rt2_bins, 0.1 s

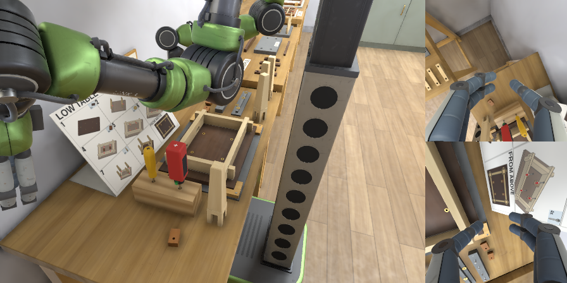R 370 -38 901, 24 -8 -97, 96 -10 25, 44, tips 0 -31 145, 12 30 146, -12 30 147. L 297 626 1116, 16 20 -97, 85 -53 3, 24, tips 0 32 145, 12 -8 146, -12 -8 146. Base. Camera -54 781 1413, 26 -75 -61, -94 -33 0

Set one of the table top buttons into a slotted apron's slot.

0 130 117 130 130 129 103 166 128 128 128 128 128 128 128 128 128 128 128 128 128 128 128 208 128 128 128 128 128 128 128 128 128 128 128 128
